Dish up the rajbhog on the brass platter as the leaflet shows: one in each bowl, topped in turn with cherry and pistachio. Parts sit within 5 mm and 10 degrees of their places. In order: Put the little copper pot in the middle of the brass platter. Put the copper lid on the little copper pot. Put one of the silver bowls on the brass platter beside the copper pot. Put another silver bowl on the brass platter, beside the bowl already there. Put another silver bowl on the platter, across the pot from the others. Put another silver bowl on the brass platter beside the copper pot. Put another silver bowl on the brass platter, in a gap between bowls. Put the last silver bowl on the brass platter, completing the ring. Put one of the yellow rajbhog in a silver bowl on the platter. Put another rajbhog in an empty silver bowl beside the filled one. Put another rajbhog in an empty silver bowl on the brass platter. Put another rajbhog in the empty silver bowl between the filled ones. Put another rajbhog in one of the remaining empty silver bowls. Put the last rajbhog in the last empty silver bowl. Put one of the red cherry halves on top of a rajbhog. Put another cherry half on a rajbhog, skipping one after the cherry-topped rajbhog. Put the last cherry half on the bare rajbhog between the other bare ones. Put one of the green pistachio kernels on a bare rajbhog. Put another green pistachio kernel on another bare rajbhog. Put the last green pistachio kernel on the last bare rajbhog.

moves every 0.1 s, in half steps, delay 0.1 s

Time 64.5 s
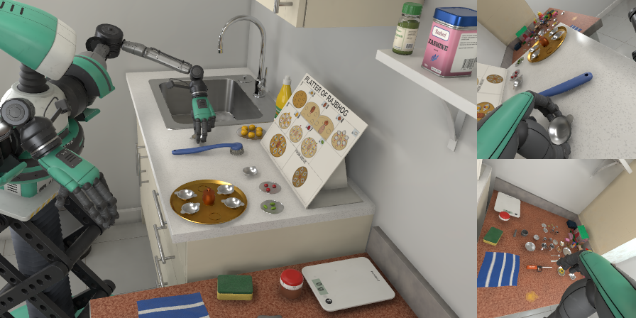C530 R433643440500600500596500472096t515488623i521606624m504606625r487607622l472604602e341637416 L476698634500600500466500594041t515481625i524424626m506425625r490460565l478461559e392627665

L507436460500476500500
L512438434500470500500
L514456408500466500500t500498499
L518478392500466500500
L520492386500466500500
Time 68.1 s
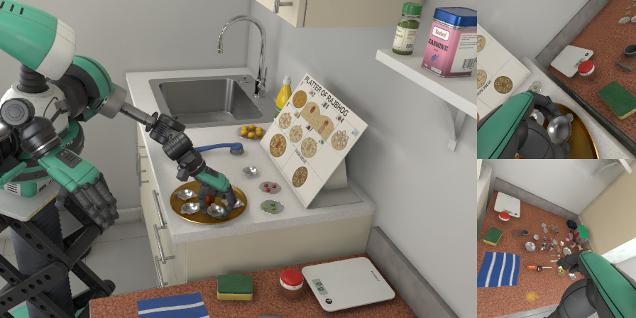C530 R433643440500600500596500472096t515488623i521606624m504606625r487607622l472604602e341637416 L495701522500600500400500496039t515480624i524425625m506426625r490460565l478461558e452679600

hold
L499502498t500501500i500499500m500499499
L499506498500502500500t500505501i500496501m500495500
Lt500510500i500492500m500490500r500500501l501500501
L501500502t500511500i500492500m500490500
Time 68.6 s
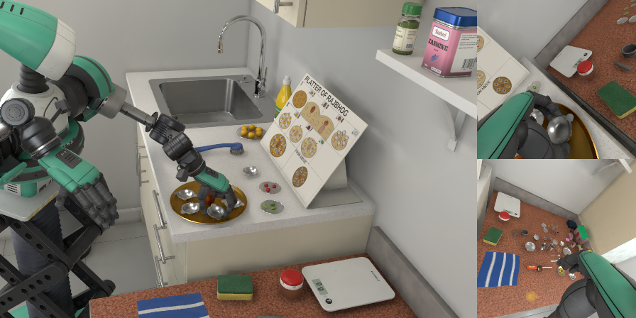C530 R433644440500600500596500472096t515488623i521606624m504606625r487607622l472604602e341637416 L495701522500600500400500497042t515481624i524423625m506424625r490460565l478461558e452680600

L499486502r500500501
L499470502
L502452506500504500500t500501500
L507442517500510500500
L519440544500514500500
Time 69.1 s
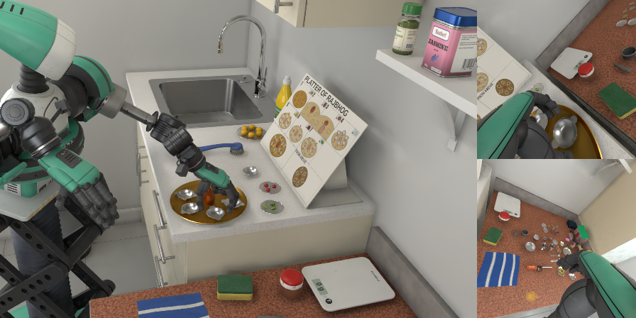C530 R433644440500600500596500472096t515488623i521606624m504606625r487607622l472604602e341637416 L495695523500600500400500499062t515492624i524415625m506415625r490460566l479461559e453677601

L532448572500516500500
L542468594500516500500e492478586
L546488605501516502500
L547498609501518502500
L547498609500518500500
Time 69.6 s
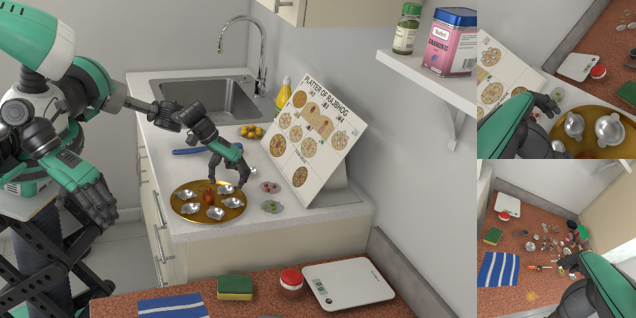C530 R433644440500600500596500472096t515488623i521606624m504606625r487607622l472604602e342637416 L505686544500600500401500513062t515492624i524415625m506415625r490460566l479461559e450672621

L547500609500518500500
L546506607500518500500
L546518605500516500500
L544532598500516500500
L533544578500514500500
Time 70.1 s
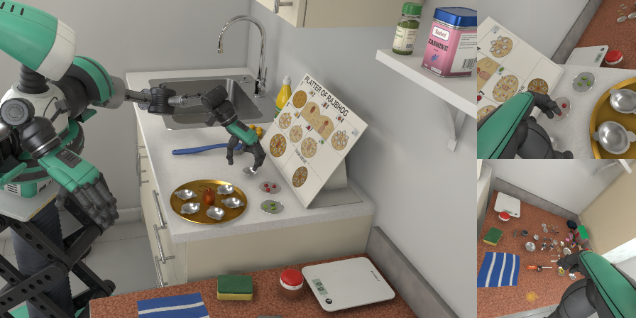C530 R433643440500600500596500472096t515488623i521606624m504606625r487607622l472604602e342637416 L515687568500600500404500528062t515492624i524415625m506415625r490460566l479461559e442669637

L524546553500512500500
L513538531500508500500
L507524517
L502512506
hold
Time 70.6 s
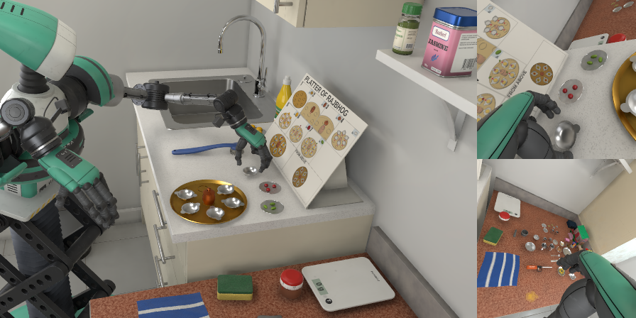C530 R433643440500600500596500472096t515488623i521606624m504606625r487607622l472604602e342637416 L521697581500600500407500536062t515492624i524415625m506415625r490460566l479461559e436668643

hold
hold
L498512501t500494500i500506500m500505500
L499522502500502500500t500488500i500512500m500511500
L499524504t500493500i500507500m500508500
L501514502t500499500i499500500m500500501
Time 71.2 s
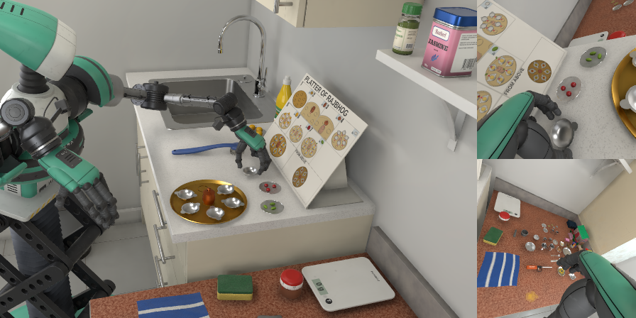C530 R433644440500600500596500472096t515488623i521606624m504606625r487607622l472604602e342637416 L521700582500600500407500537046t515484624i524424625m506422625r490460566l479461559e435669644

L500506500i500501500m500501500e499494502
Lt501500500i500501500m500501500
Lt500499500r500500499
Lt500498500i500502500m500502500r500500501
Li500501500m500501500r500500501
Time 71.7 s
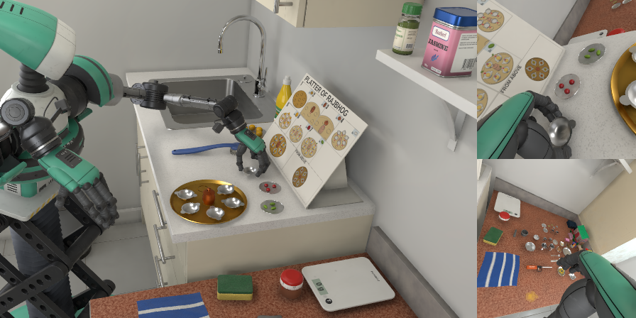C530 R433644440500600500596500472096t515488623i521606624m504606625r487607622l472604602e341637416 L521701582500600500407500537045t515484624i524424625m506424625r490460565l479461559e435668644

Lr500500499
L500492500t500498500i500501500l500500499
L498484499500496500500m500501500
L487472491500488500500
L472468481500478500500
L452470466499468498500t500498500i500501500
